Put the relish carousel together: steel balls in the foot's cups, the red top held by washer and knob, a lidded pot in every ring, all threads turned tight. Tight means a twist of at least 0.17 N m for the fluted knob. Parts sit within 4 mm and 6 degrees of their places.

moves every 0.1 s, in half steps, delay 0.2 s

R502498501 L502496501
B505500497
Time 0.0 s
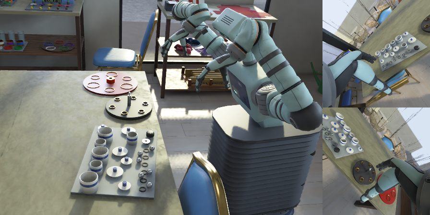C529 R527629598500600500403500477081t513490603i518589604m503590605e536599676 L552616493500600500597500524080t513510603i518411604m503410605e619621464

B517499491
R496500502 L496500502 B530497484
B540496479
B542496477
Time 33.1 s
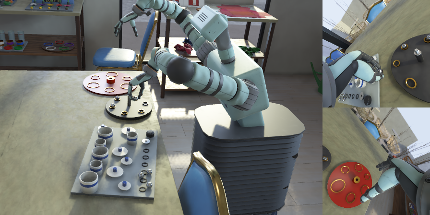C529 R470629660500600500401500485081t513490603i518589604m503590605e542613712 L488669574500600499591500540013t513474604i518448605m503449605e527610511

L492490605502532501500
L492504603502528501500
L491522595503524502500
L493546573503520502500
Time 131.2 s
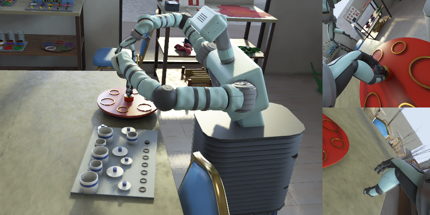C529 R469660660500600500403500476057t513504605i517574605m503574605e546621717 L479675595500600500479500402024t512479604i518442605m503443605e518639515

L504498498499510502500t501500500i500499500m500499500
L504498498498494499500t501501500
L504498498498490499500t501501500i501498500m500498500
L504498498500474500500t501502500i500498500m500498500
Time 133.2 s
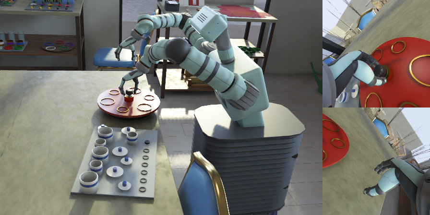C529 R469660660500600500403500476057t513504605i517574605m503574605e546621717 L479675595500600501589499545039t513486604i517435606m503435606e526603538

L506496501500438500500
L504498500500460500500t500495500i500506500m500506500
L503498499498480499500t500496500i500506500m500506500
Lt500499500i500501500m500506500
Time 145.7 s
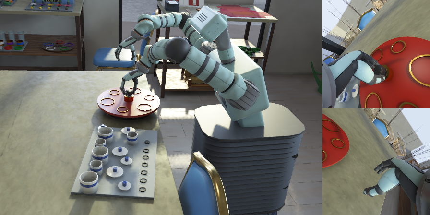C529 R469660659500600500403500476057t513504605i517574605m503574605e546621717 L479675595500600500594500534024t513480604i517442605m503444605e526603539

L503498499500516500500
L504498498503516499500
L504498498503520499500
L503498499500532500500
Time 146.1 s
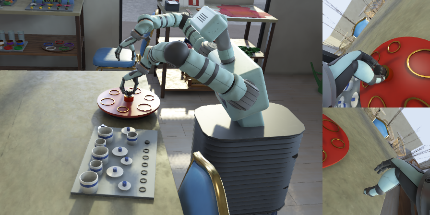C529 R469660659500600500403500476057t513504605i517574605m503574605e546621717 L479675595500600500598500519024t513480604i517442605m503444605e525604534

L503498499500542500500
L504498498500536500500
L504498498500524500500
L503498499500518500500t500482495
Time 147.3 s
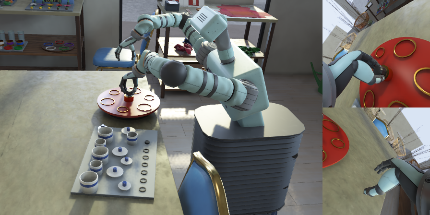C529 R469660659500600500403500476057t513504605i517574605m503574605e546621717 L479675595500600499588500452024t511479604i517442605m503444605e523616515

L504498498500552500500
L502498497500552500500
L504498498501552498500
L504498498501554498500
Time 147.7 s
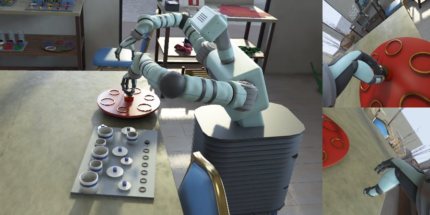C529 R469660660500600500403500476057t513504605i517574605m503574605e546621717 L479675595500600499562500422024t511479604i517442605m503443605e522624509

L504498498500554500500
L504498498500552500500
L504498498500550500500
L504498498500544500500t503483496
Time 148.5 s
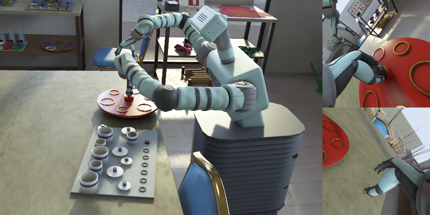C529 R469660660500600500403500476057t513504605i517574605m503574605e546621717 L479675596500600500496500400024t511480604i517443605m503444605e519638513

L504500498498514499500t504479493i500516494m500508497
L504500498498530499500t504476492i500518494m500509497
L502500497500534500500t505476492
L504500498499532502500
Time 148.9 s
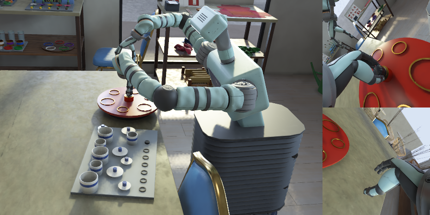C529 R469660660500600500403500476057t513504605i517574605m503574605e546621717 L479675596500600500487500401023t511479604i518443605m503444605e518639515

L504500498499532502500e494500534
L504498498500532500500
L504498498500532500500e493512538
L504500498499530502500
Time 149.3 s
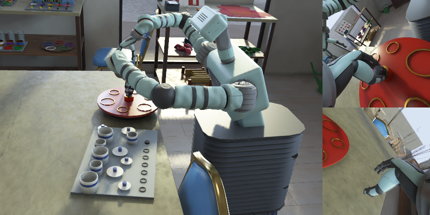C529 R469660660500600500403500476057t513504605i517574605m503574605e546621717 L479675596500600500462500407023t512479604i519443605m503444605e517640520

L504500498497518501500e497512528
L504498498498506499500
hold
hold
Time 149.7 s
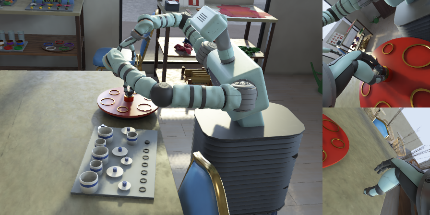C529 R469660660500600500403500476057t513504605i517574605m503574605e546621717 L479675596500600500446500416023t512480604i519443605m503444605e516642527

L504498498499496502500t502487497i499509498m501504499
L504496498499492502500t500501500i500501500m500501500
L504496498498490499500i500499500m500499500
L502496497498486499500t500501500i500498500m500499500
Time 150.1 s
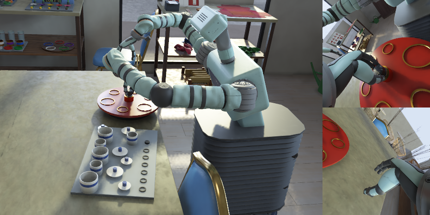C529 R469660659500600500403500476057t513504605i517574605m503574605e546621717 L479675596500600500447500415024t512480604i519443605m503444605e516642527

L502496497499468502500t501501500i500498500m500498500
L502496497499446502500t501502500i500498500m500497500
L502498497500424500500t501505500i500494500m500492500
L504498498500408500500t501504500i499495500m500493499
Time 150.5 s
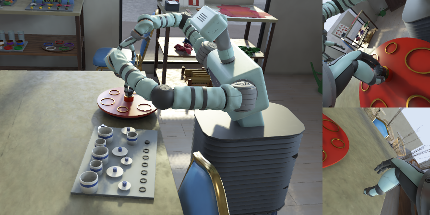C529 R469660660500600500403500476057t513504605i517574605m503574605e546621717 L479675595500600499465499406029t511482605i519440606m503441606e516642523

L503496499502402501500m500496500
L503496499502402501500
L503496499500402500500m500501500
L503496499500400500500
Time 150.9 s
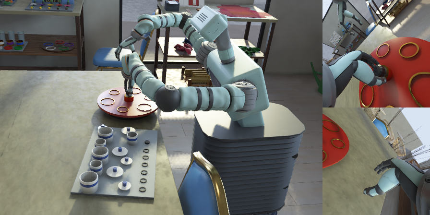C529 R469660659500600500403500476057t513504605i517574605m503574605e546621717 L479675595500600499534499406039t512486605i518435606m503434605e520637510

L503496499502400501500
L501496498502400501500e503432560
L501496498500398500500t500499500
L500494500499398502500
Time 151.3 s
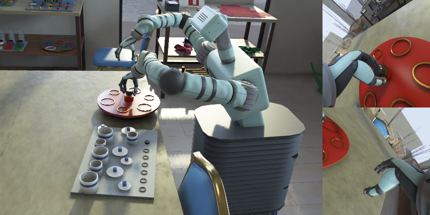C529 R469660660500600500403500476057t513504605i517574605m503574605e546621717 L480675595501600500589499455039t512487605i518435606m503435605e522622512

L502494501499400502500
L503496499500400500500
L504496498498398499500
L503496499498402499500t500497500i500503500m501503500
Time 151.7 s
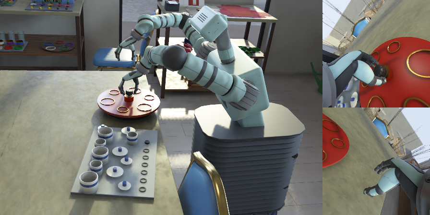C529 R469660660500600500403500476057t513504605i517574605m503574605e546621717 L479675595501600501595499530038t512486605i518435606m503435605e524608531

L503496502499422502500t500495500i500506500m501505500
L504496500499444502500t500495500i500506500m500505500
L504496498500466500500t500495500i500506500m500505500
L503496499501484498500t501500500i500506500m500505500
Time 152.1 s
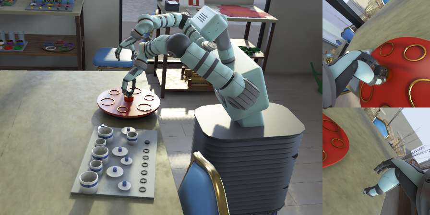C529 R469660660500600500403500476057t513504605i517574605m503574605e546621717 L479675595500600500557500582031t512483605i518439606m504439605e528603553

L503496499500494500500t500501500i500501500m500505500
Lm500503500
Lt501491498i499507498m500501499
Lt502484497i499512497m500504498
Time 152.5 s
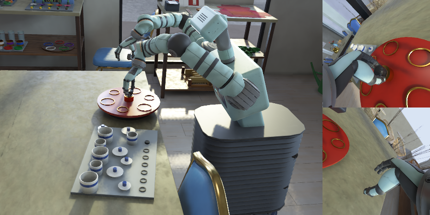C529 R469660659500600500403500476057t513504605i517574605m503574605e546621717 L479675595500600500546500589027t512483605i518442606m504444606e529604557

Lt502483496i499513497m500505498
L503498499500502500500t502487497i500511497
L503498499500506500500
L503498499500516500500i500512497
L503498499500528500500t501485496i499513496
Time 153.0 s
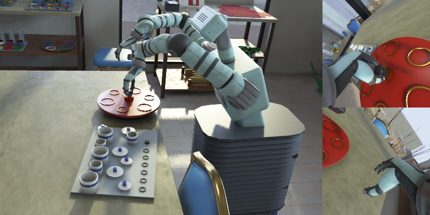C529 R469660659500600500403500476057t513504605i517574605m503574605e546621717 L479675595500600500547500588024t512480604i518442606m503444605e529604558

L503498499501540498500t502483496i499514496m500506498
L501498498501548498500i499515496
L503498499500552500500t502482495i499515495
L503498499502550501500
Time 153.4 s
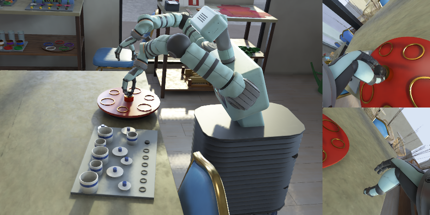C529 R469660659500600500403500476057t513504605i517574605m503574605e546621717 L479675595501600500568500574024t512480604i518443606m503444605e528603552

L504498498502538501500
L504498498500524500500
L503498499500518500500
L503498499500518500500
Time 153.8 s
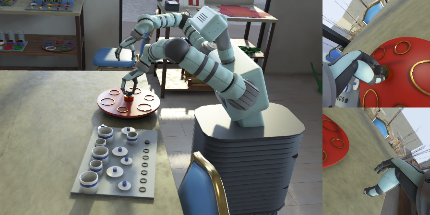C529 R469660659500600500403500476057t513504605i517574605m503574605e546621717 L479675595500600500588500548024t512480604i518443605m503444605e526604541

L504498498501516498500
L503498499501516498500
L503498499500518500500
L504498498500518500500
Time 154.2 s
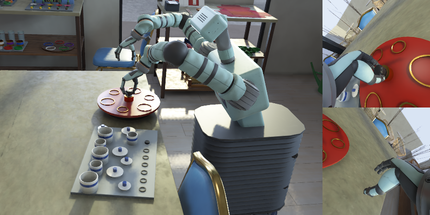C529 R469660659500600500403500476057t513504605i517574605m503574605e546621717 L479675595501600500593499536024t512480604i518443605m503444605e525605537

L504498498500516500500
L503498499500516500500
L503498499500518500500
L504498498500518500500
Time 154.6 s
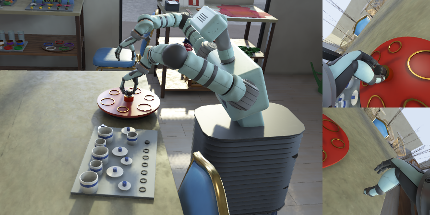C529 R469660660500600500403500476057t513504605i517574605m503574605e546621717 L479675595500600500597500523024t512480604i518443605m503444605e524607533

L504498498500518500500
L503498499502516501500t500482495m501505498
L504498498502516501500
L504498498500518500500
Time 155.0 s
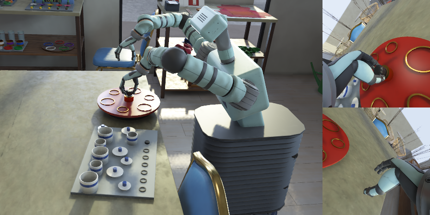C529 R469660660500600500403500476057t513504605i517574605m503574605e546621717 L479675595500600500600500509024t512480604i518443605m503444605e523609529

L503498499500518500500
L504498498501518498500
L504498498500518500500
L503498499500516500500
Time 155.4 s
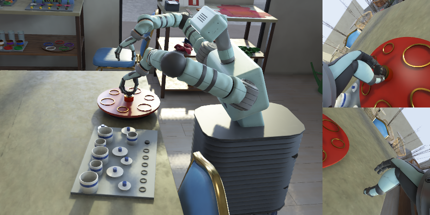C529 R469660660500600500403500476057t513504605i517574605m503574605e546621717 L479675595500600500600500496024t511479604i518443605m503444605e523611525

L504498498500516500500
L503496499500494500500
hold
hold
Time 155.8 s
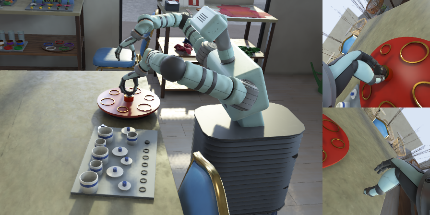C529 R469660659500600500403500476057t513504605i517574605m503574605e546621717 L479675595500600500599500485024t511479604i518443605m504444605e523613521

hold
hold
L504498498502504501500t504477492i499518494m500508497
L505500496502510501500t504476492i499519494
L504500498500524500500
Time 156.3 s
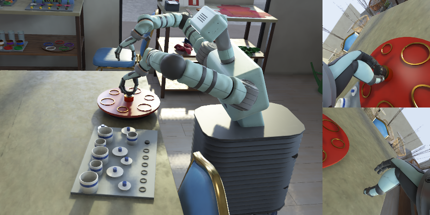C529 R469660659500600500403500476057t513504605i517574605m503574605e546621717 L479675596500600500599500490024t510479604i518443605m504444605e523612523

L504498498500538500500
L504498498500554500500
L503500499500566500500
L504500498502560501500
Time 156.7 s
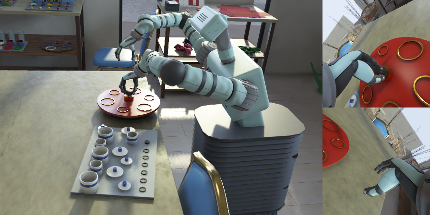C529 R469660659500600500403500476057t513504605i517574605m503574605e546621717 L479675595500600500595500468023t512479604i517442606m503444605e522616518

L504498498502546501500
L503498499501526498500i500521493
hold
L504498500500502500500
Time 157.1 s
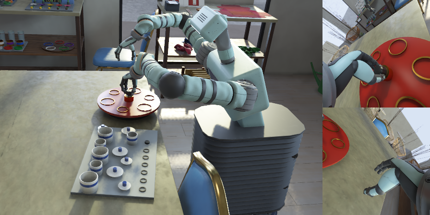C529 R469660659500600500403500476057t513504605i517574605m503574605e546621717 L479675595499600500575501434023t514479604i517442606m503444605e522624510

Lt498477492m501507498
L503496499500500500500
hold
hold
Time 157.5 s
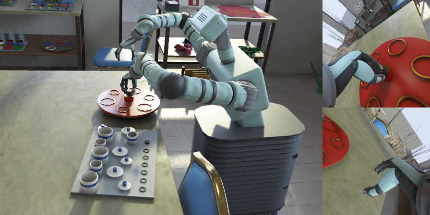C529 R469660659500600500403500476057t513504605i517574605m503574605e546621717 L479675595500600501574501433023t514479604i517442606m503445605e522625509

hold
L503496499500500500500
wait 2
Lt497476492
Lt497477492i499519493
Lt498489497i500510498m500503499
Lt501500500i501500500m500500499
